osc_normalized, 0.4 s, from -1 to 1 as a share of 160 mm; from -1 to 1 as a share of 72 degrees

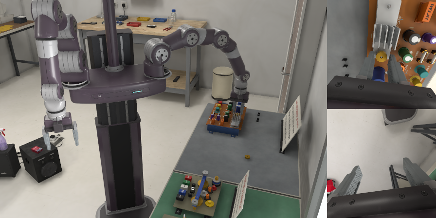R 320 -260 245, 0 0 -100, 0 100 0, 94. L 5 661 76, 0 -1 -100, -61 -79 0, 32. Base. Camera 1402 -136 938, -85 22 -47, 26 97 -1

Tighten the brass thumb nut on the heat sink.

[0.000, 0.000, 0.000, 0.000, 0.000, 0.000, -1.00, 0.003, 0.000, -0.001, 0.003, -0.001, 0.660, 0.33, 0.000, 0.000, 0.000]
